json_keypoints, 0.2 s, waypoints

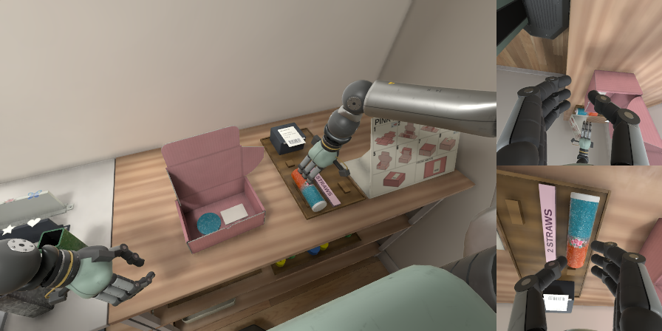R 516 -406 984, 14 5 -99, -22 98 2, 37, tips 0 -28 145, 23 26 146, 0 26 147, -23 26 147. L 364 152 1028, 5 -50 -86, 100 10 0, 26, tips 0 23 145, 23 -21 147, 0 -21 146, -23 -21 147. Base. Head -20 48. Camera 128 -27 1573, 63 -23 -75, -34 -94 0
{"right": {"points": [499.3, -412.0, 1102.8, 522.5, -433.7, 983.6, 510.2, -378.0, 984.7], "thumb": [0.0, -28.3, 144.7], "index": [23.0, 26.3, 146.4], "middle": [0.0, 26.5, 146.6], "ring": [-23.0, 26.0, 146.6]}, "left": {"points": [358.1, 212.7, 1131.8, 387.3, 154.5, 1028.3, 341.3, 149.9, 1028.2], "thumb": [0.0, 22.9, 144.8], "index": [23.0, -21.0, 146.5], "middle": [0.0, -21.0, 146.2], "ring": [-23.0, -20.7, 146.9]}, "base": [0.0, 0.0, 0.000], "head": [-0.348, 0.839]}

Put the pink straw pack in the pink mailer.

{"right": {"points": [510.8, -456.6, 1090.6, 522.3, -482.0, 970.4, 521.9, -424.5, 972.0], "thumb": [0.0, -27.8, 145.0], "index": [23.0, 27.2, 146.4], "middle": [0.0, 27.4, 146.6], "ring": [-23.0, 27.0, 146.6]}, "left": {"points": [358.0, 212.6, 1131.9, 387.1, 154.5, 1028.4, 341.4, 149.9, 1028.3], "index": [23.0, -21.5, 146.6], "middle": [0.0, -20.8, 146.3], "ring": [-23.0, -20.6, 147.0]}, "base": [-0.1, 0.0, 0.000]}
